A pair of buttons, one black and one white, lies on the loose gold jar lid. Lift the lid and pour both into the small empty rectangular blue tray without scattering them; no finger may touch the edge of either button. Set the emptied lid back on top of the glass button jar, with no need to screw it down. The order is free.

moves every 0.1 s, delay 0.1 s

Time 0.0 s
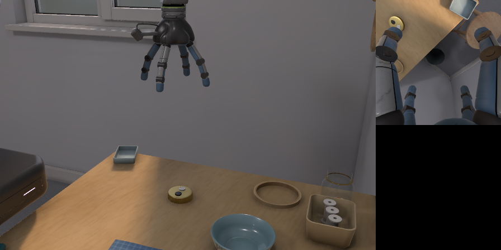C521 R491560489500600500536500593150t500414647i586500647m500586647r414500647e404494464

hold
Ri503500499r497500499
Ri511500495r489500495
Ri517500491r483500491
Ri521500487r479500487
Ri517500489r483500489
Ri512500492r488500492
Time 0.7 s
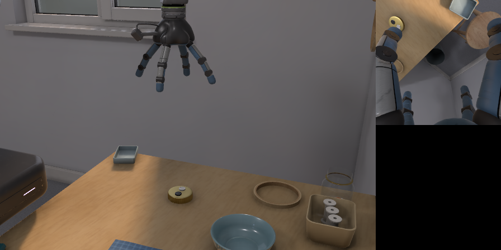C521 R491560489500600500536500593150t500414647i607500635m500586647r393500635e404494464

Ri508500494r492500494
hold
Rt500501500
R500502498500501500500t500506500m500494500
R500505495500503500500t500511500m500489500
R501512488499507499500t500512500m500489500
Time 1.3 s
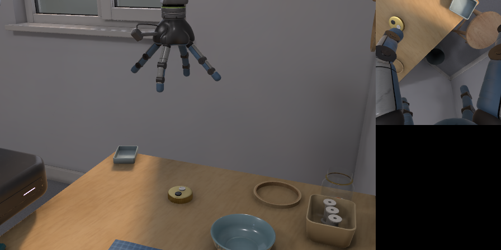C521 R491561489500600500537500593143t500420647i615500629m500580647r385500629e403494464

R502520481499511499500t500509500m500490500
R503528473498514498500t500507500m500489500
R503533468498517498500t500505500m500489500
R503536465498519498500t500505500m500489500
R503538464498521498500t500506500m500489500
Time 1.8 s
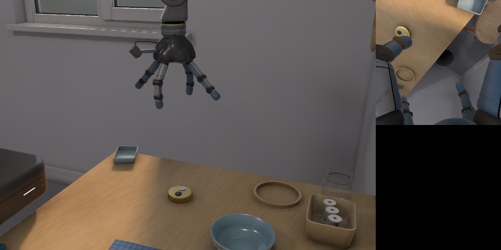C521 R493573478502600497556501583115t500433647i615500629m500563647r385500629e402495466

R503538463497521498500t500507500m500489500
R503538464497521498500t500508500m500489500
R504537463497520497500t500508500m500489500
R504538463498520497500t500508500m500495500
R504538463498520497500t500508500m500495500
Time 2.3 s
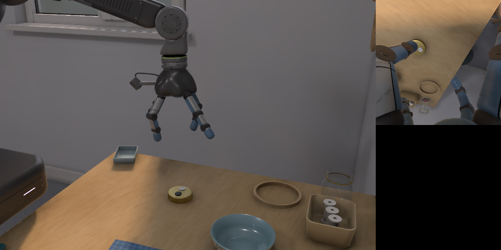C521 R494589461504600493579501561088t500444647i615500629m500548647r385500629e404500469

R503538464498520498500t500507500
R503536466497519498500t500500499m500498499
R503533469498518498500t500510498i499500501m500483496r501500501
R503526475498514498500t500503500i500500499m500499500r500500499
R502518482499510499500t500505500
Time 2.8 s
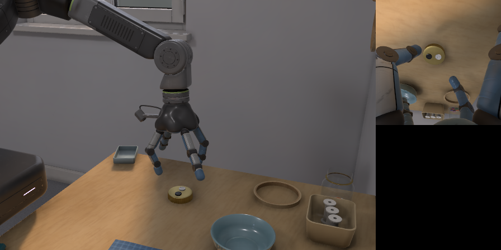C521 R496605447504599489593500537067t500455646i614500630m500538645r386500630e411507472

R501510490499506499500
Ri504500496r496500496
Ri504500496r496500496
R500500500
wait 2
R500502500
R500504500
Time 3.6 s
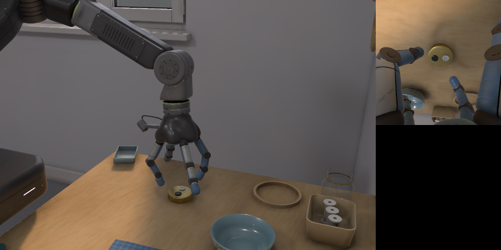C521 R496607444504599487595500532074t500455646i611500632m500545647r389500632e412508473

R500509500
R500515500
R500519501
R500521500i504500497m500499500r496500497
R500517500t500506501m500493500
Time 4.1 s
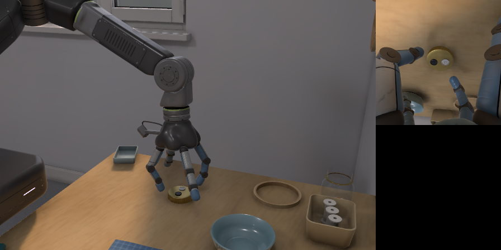C521 R496613444504599487595500532074t500455646i611500632m500545647r389500632e414511474

R500514500t500511501m500488500
Rt500512500m500487500
R500504500t500503499m500496499
Rt500505498i497500502m500492497r503500502
Rt500509497i494500505m500487496r506500505
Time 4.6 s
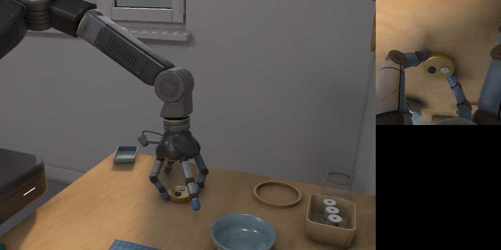C521 R496617444504599487595500532055t500464647i615500629m500535647r385500629e415513474

Ri494500505m500487496r506500505
Ri494500505r506500505
Rt500509497i494500505r506500505
Ri493500505r507500505
Rr507500504
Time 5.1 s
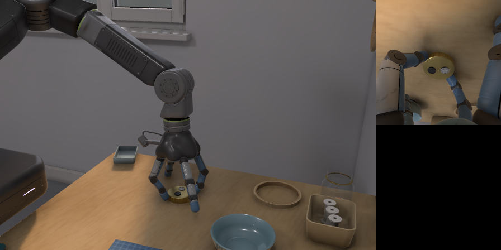C521 R496617444504599488595500532053t500465646i608500635m500534646r394500636e415513474

R500500500i493500505r506500504e501497497
Ri493500504r507500504e503491492
Ri493500504r507500504e506484485
R500501499e508479479
Ri493500504r504500502e509478476
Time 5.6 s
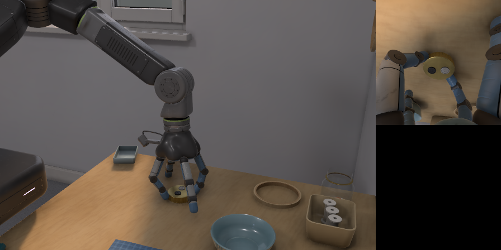C521 R496617445504599488595500532052t500465646i604500637m500534646r405500643e417508469

Re509479475
Rr503500501e509482475
Re509484476
R500499500e507486479
R500496500i493500504r502500501e504490484
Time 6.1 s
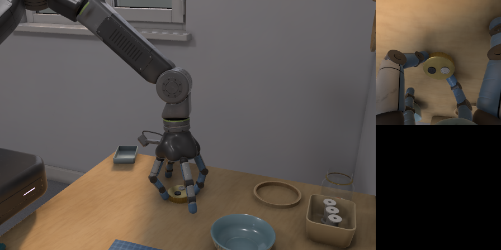C521 R496617445504599488595500532052t500465646i603500638m500534646r409500645e421499458

R499491501e498491491
R497483504i493500504
R492476509500499500500i494500503
R487470515i494500503
R482471519500496500500
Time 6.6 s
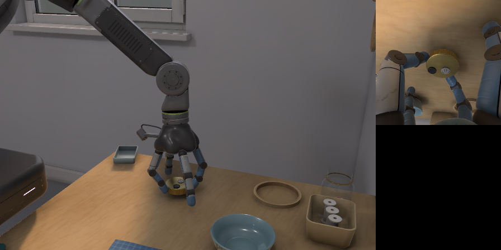C521 R494611446505599488595500532048t500468645i594500643m500531645r411500645e416494455

R480475522500493501500
R479482522500488501500
R480490521501484501500
R481496520502481501500e484492498
R482500519502479502500e487494499
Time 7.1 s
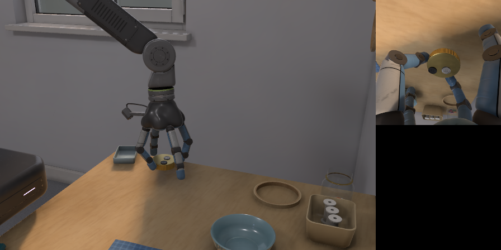C521 R486602455506599489589500546048t500468645i591500644m500531645r411500645e407487453

R483501519502478502500e487496502
R483501518502478501500e488495500
R483501519502478501500
R483500518502478501500
R483500519502477501500e490495497
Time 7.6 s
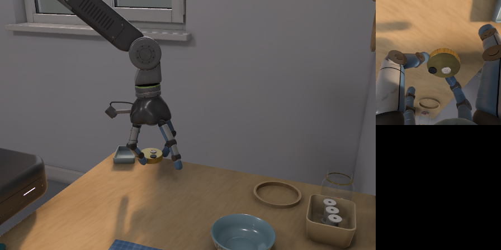C521 R478602464506600494569500573048t500468645i591500644m500531645r411500645e402485453

R483501518502477501500
R482501519502477501500
R483500518502478501500
R483501518502478501500
R483501518502478502500
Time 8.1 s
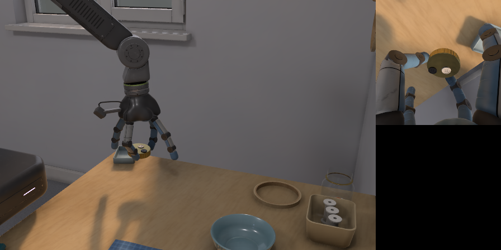C521 R471602471506600499543498590048t500468645i591500644m500531645r411500645e399483451

R483501519502478502500
R483500519502478501500
R483500518502478501500
R483501518502478501500
R483501518502478501500
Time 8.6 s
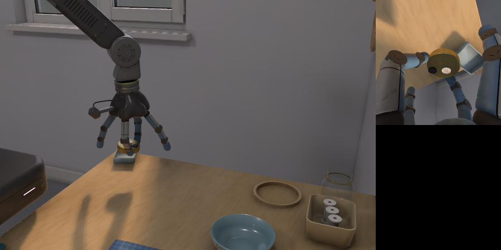C521 R463603480503600504507496600048t500468645i591500644m500531645r411500645e397481448

R483501519502478501500
R483500519502478501500
R483501519502478501500
R483500518502478501500
R483501519502477501500
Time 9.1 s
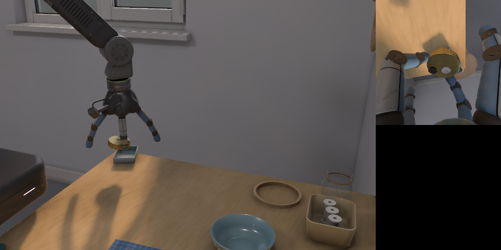C521 R455603489500600507474493596048t500468645i591500644m500531645r411500645e396481448

R484500518502478501500
R486501516502480501500
R488501513501484501500
R491501509501489501500
R494500506501493501500
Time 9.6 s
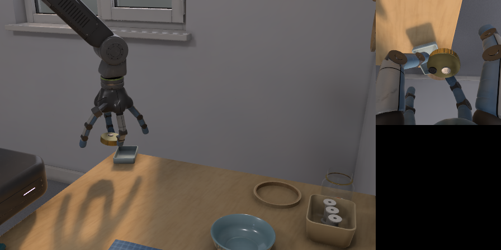C521 R449603496496600509447490584048t500468645i591500644m500531645r411500645e396481448

hold
hold
hold
R500502502500500501500
R500504503499500503500e502505509
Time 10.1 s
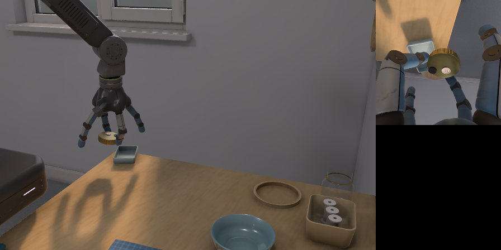C521 R448603497495599510443489581048t500468645i591500644m500531645r411500645e397481448

R501508506499500506500e505510516
R501510508500500510500e509515521
R502512509500500513500
R501512508500500515500
R502510506500500515500
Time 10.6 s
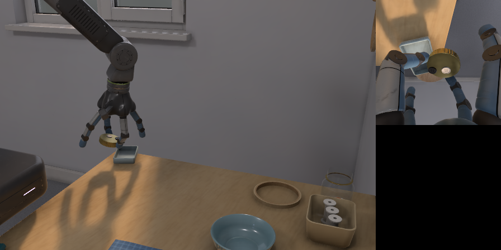C521 R448608500480598509445481582048t500468645i591500644m500531645r411500646e402487456

R502507503500500515500
R503504501500501515500
R502503501500501514500
R502501500500500513500
R502500500501500512500
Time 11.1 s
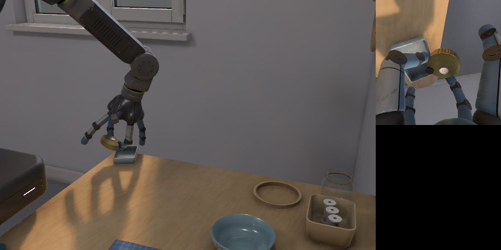C521 R448610501460591509451470582048t500468645i591500644m500531645r411500646e412495460

R502500500501500511500
R502500500500500510500i499500501m501490497
R501500500500500509500
R501500499500500507500
hold
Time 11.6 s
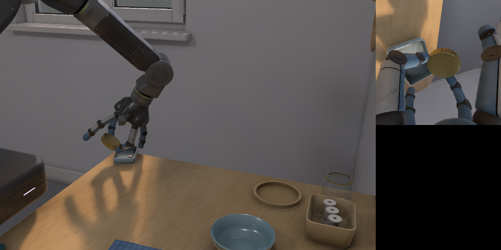C521 R448609501447584509456463582047t500468645i590500645m501531645r411500646e418500461

R500500500500500502500
hold
hold
hold
R501497499499501498500
R503493498499502496500
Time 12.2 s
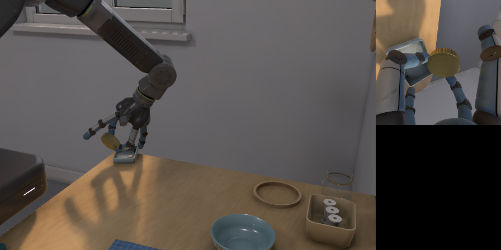C521 R448609501445583509457462582047t500468645i590500645m501531645r411500646e419501461

R507487496498503492500m499490497
R511485492497505488500
R519484487496507484500
R526488482495508481500
R535494477494508480500
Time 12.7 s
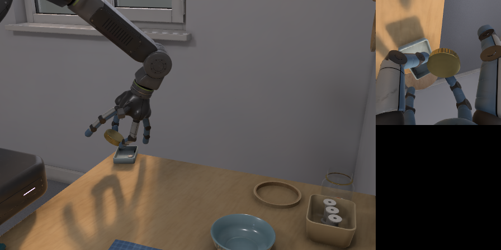C521 R454604498460591509457473586047t500468645i590500645m500531645r411500646e411493458

R540500474494508479500
R544506471495508480500e492498502
R545511471495508481500e494503508
R543516472496507484500e498510514
R540519474496506486500e501514517
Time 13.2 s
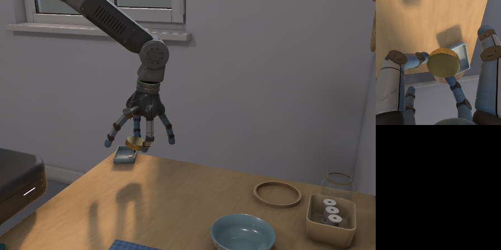C521 R472606486489599505463492593047t500468645i590500645m500531645r411500646e408492459

R534520478497504489500e505515515
R527520482497503491500
R517518489
R509516494
R504511498500501499500
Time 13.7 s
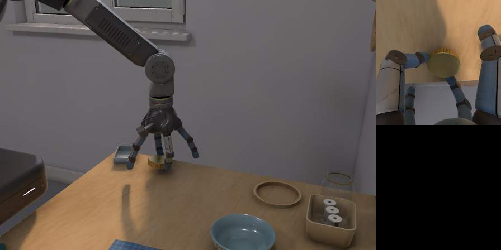C521 R485614478503600501467500595047t500468645i590500645m500531645r411500646e411498464

R503507499t500505499m500492498
R501503500t500502500m500497500
Rt500499500m500501500
R500501500m500501500
Rt500498499m500502499
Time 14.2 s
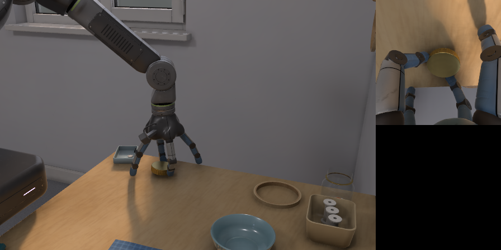C521 R486617477503600501468500595050t500466646i590500645m500532646r411500646e412499464

Rt500498500m500502500
Rt500494500i504500498m500507500r495500498
Rt500493501i514500492m500508501r486500492
Rm500508501r484500491
Rt500497501i514500492r486500492
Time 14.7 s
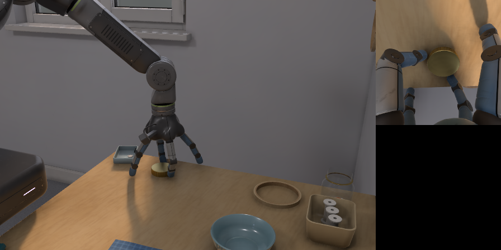C521 R486617477503600501468500595063t500460646i597500641m500539646r403500642e412499464

Rt500498500i512500491r487500491
Rt500499500i510500492r491500493
Ri507500494r496500496
Rr497500497
Rr498500498
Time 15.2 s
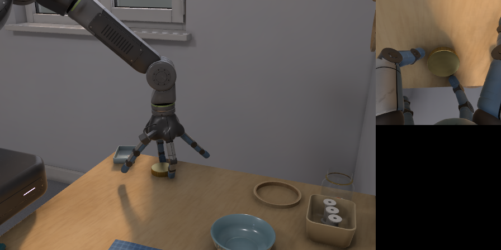C521 R486617477503600501468500595069t500457646i613500630m500542647r388500632e412499464

Ri501500499
hold
Rr499500499
R499500500
R498500499501500499500
R496500498501500497500
R494500497502500495500
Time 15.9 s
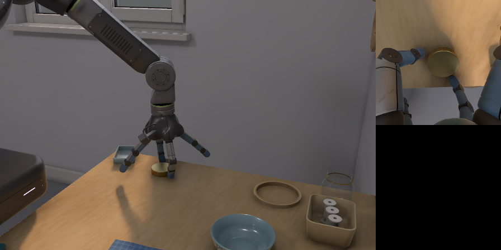C521 R486617477505600502468500595069t500457646i614500629m500542647r385500629e412498464

R492500497502500494500t500502500m500497500
R492501497502500494500t500508500m500491500
R493501498501500495500t500512500m500488500
Rt500503500i500500501m500496499r501500501
R498500499t500505498i497500503m500491497r504500504
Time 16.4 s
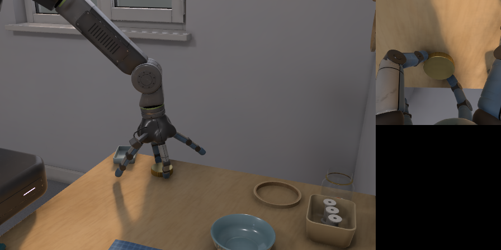C521 R483617476512599504468500595054t500465647i614500629m499535647r385500629e408494462

Rt500508497i494500505m501487495r506500505
Ri494500505r506500505
Ri494500505m500489497r506500505
Ri494500505r506500505
Ri493500505r507500505
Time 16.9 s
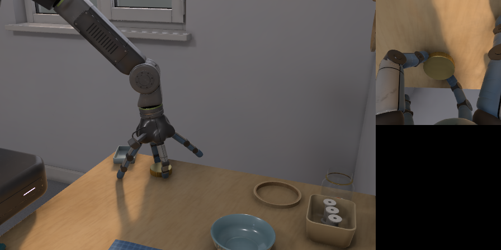C521 R483617476512599504468500595052t500465646i608500635m500534646r393500636e407494462

Rt500508498
Ri493500504
R501500500i493500504r504500503
R502496499501500499500i493500504r505500503
R505491498501500498500
R509481496501501497500i493500504r501500500
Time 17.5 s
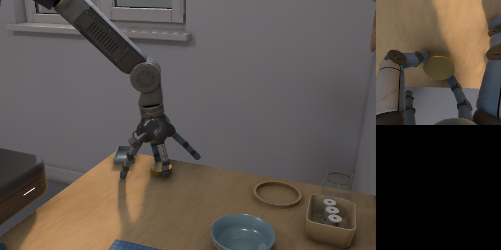C521 R483616475513599504468500595052t500465646i599500640m500534646r403500642e407493461

R514473495501502496500i493500504r501500500
R521466492501502494500i493500504r502500501
R528464488502503493500i494500503r504500502
R537466483502503492500
R544469480502504492500
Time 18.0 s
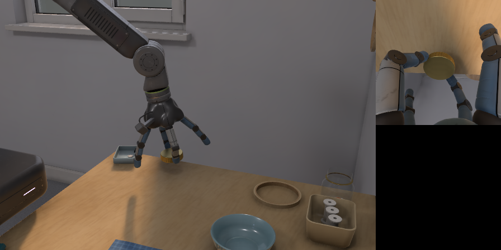C521 R493602471521598506471501596052t500466646i591500645m500534646r406500644e405489457

R549474478502504492500r503500501
R552476476502504492500
R554478475502503491500
R554480475501503491500r502500501
R555483475502504491500
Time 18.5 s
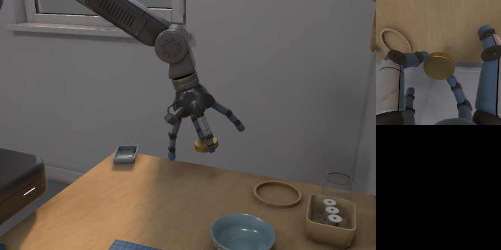C521 R516591461534594507477501597052t500466646i590500645m500534646r409500645e414491454

R555487475502504491500
R556491474502504491500e532515488
R557495474502503492500
R558497474502503492500
R558498474502503492500
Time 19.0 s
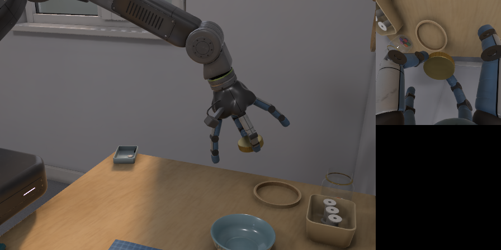C521 R541587450545589507482501598052t500466646i590500645m500534646r411500645e428499449

R557499474502503491500
R557500475502503492500
R556502478502503492500
R554504481501503494500
R549507486501502495500
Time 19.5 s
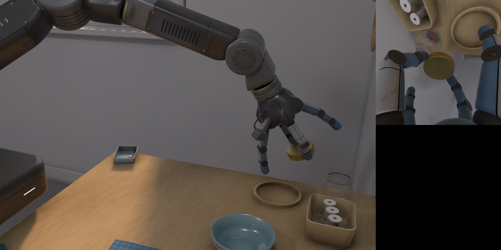C521 R566587439554584507487500599052t500466646i590500645m500534646r411500645e444513443

R542508490
R531507494501500497500
R521505496
R511503498
hold
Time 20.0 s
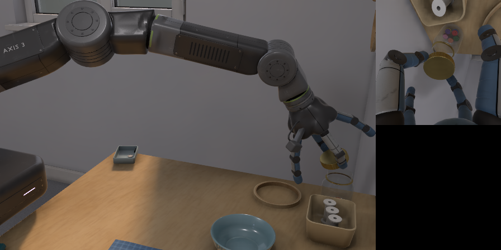C521 R580590436557582507488500599052t500466646i590500645m500534646r411500645e453527436

R501500500
hold
hold
R501502501t500506498i499500500m500492498
R503505501t500505498m500494499r499500499
R504508501i502500499m500495499r497500499
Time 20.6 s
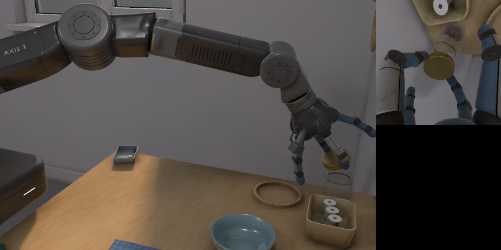C521 R580591437558581507488500599053t500466646i589500645m500534646r411500645e453528436

R504510501t500504499i505500498m500495499r495500498
R502509501t500503499i507500497m500495499r494500497
R501509500t500502499i507500496m500496499r494500497
R501508500i506500496r494500496
R501507500i506500497r494500497
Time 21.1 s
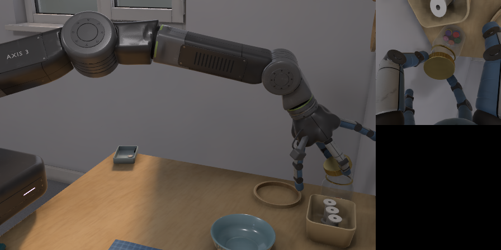C521 R581595437557582507488500599054t500465646i597500641m500535646r403500642e454531435

R502506500t500502500i505500497r495500497
R503506500i504500498
R504506500r498500498
R504506501i502500499m500497499
R504505500i501500499r498500499
